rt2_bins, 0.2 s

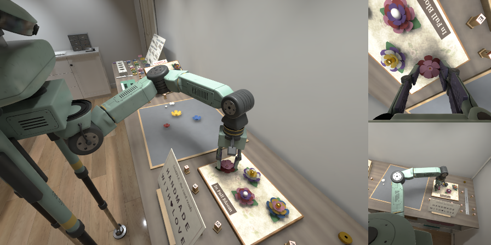R 687 -233 919, 0 0 -100, -81 59 0, 45. Base. Camera 397 -567 1406, 29 76 -58, 92 -38 -4

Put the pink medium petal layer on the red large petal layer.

0 128 128 125 128 128 128 159 128 128 128
